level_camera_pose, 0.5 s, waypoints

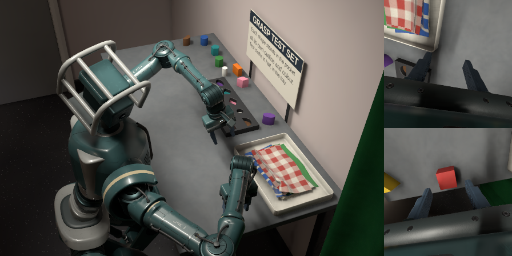R 148 1166 927, -2 100 0, 94 2 34, 64. L 120 1108 1221, 23 97 8, -91 25 -34, 61. Base. Camera 1247, 0 66 75, 100 0 0
R537791482498600500594502534064 L530777555523597508409525466061 B500500500

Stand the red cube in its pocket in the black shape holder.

R536803482498600500594502533054
